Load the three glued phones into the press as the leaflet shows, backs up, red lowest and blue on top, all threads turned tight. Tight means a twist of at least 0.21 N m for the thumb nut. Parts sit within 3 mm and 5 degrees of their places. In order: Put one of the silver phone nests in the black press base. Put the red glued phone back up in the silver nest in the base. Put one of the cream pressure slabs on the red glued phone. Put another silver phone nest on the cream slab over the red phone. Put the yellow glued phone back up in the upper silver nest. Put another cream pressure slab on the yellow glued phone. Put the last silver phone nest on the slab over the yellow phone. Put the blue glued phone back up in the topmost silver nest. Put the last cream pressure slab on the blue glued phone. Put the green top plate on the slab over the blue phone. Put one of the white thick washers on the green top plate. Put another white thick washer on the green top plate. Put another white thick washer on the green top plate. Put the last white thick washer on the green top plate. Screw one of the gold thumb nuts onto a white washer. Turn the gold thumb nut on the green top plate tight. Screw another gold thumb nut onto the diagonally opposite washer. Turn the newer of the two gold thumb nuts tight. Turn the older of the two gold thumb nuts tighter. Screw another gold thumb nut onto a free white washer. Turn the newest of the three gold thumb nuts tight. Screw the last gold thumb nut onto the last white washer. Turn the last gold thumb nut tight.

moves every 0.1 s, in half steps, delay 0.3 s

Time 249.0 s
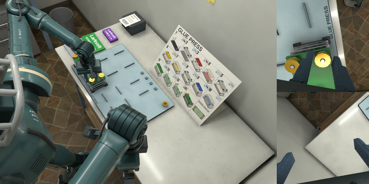C557 R499656298501600501493499600110e457616237 L451740422500600500403500477035e386655446

L500500500500398500500
L500500500500404500500e498504501
L500500500500438500500
hold
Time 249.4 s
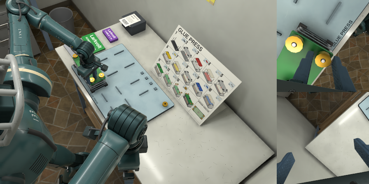C557 R499656298501600501493499600110e457616237 L451740422500600500447500415035e387655446

hold
hold
L500500500500500500493
hold
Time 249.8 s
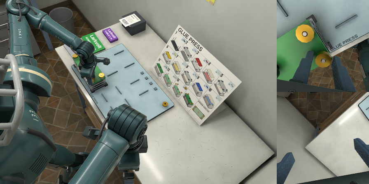C557 R499656298501600501493499600110e457616237 L451740422500600500482500402035e387655446

hold
L500500500500500500493
hold
L500500500500500500493
L500500500500512500500
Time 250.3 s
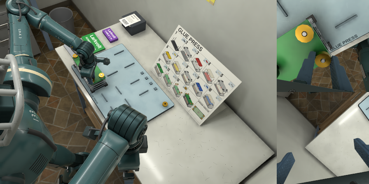C557 R499656298501600501493499600110e457616237 L451740422500600500482499402027e387655446

L500500500500532500500
L500500500500544500500
L500500500500548500500
L500500500500550500500
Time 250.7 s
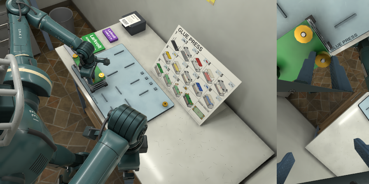C557 R499656298501600501493499600110e457616237 L451740422500600500475499403027e387655446

L500500500500548500500
L500500500500496500500
hold
hold
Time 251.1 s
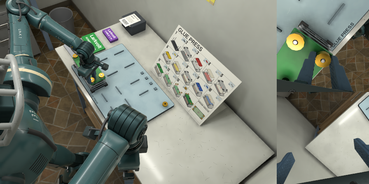C557 R499656298501600501493499600110e457616237 L451740422500600500443500418027e387655446

hold
hold
L500500500500524500500
L499500498500548500500
L499500498500558500500
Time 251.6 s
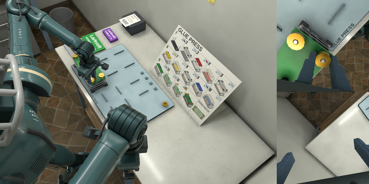C557 R499656298501600501493499600110e457616237 L451740422500600500448500414025e387655446

L499500498500558500504
L499500498500560500500
L499500498500560500500
L499500498498558501500
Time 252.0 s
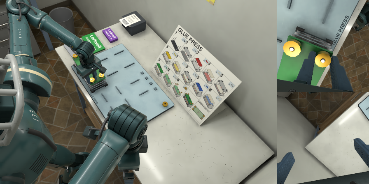C557 R499656298501600501493499600110e457616237 L451740422500600500424500435027e387655446

L499500498498552501500
L499500498500532500504
hold
hold
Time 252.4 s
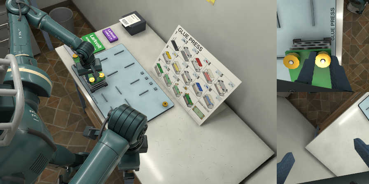C557 R499656298501600501493499600110e457616237 L451740422500600500403500474026e387654446

hold
hold
L500500500500502500510
L500500500500502500509
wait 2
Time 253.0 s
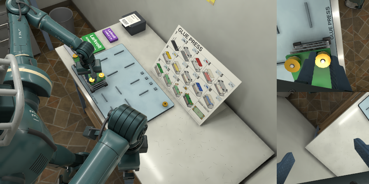C557 R499656298501600501493499600110e457616237 L451740422500600500402500483026e387654446

L500492500
L500480500
L504468499500498500500
L511458498500492500500
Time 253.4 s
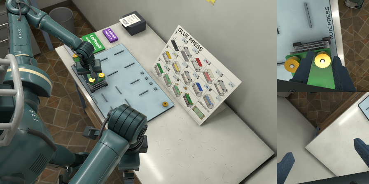C557 R499656298501600501493499600110e457616237 L451740421500600500401500483035e387654446

L529466493500480500503
L554490487500466500500
L575510483498454501500
L589518481498446501500
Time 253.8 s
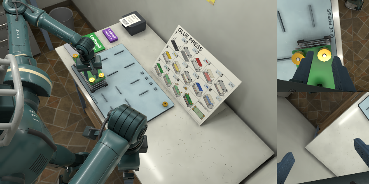C557 R499655298501600501493499600110e457616237 L454732421500600500403500476036e387655446

L592518479500444500500
L594516478502442499500e601628492
L595516477502442499500e602602477
L596516474502442499500e600582466
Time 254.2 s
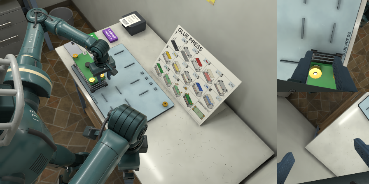C557 R499656298501600501493499600110e457616237 L470734417500600499416499446038e400672451

L592518476500444500500
L594518478499442498500
L594518478502442499500e582524457
L592516476502444499500e581510455
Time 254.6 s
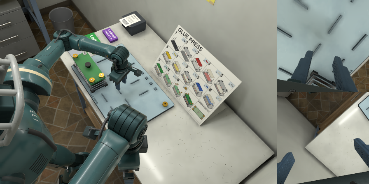C557 R499655298501600501493499600110e457616237 L491738412500600500447500415038e423695447

L595516477501444497500
L594518478501442497500
L594518478499442498500
L596518478499442498500
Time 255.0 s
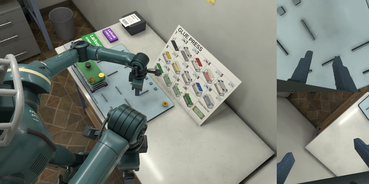C557 R499656298501600501493499600110e457616237 L512741407500600500489500401038e442702437

L590516480502446499500
L581514481502452499500
L561512487501462497500
L542508494501476497500
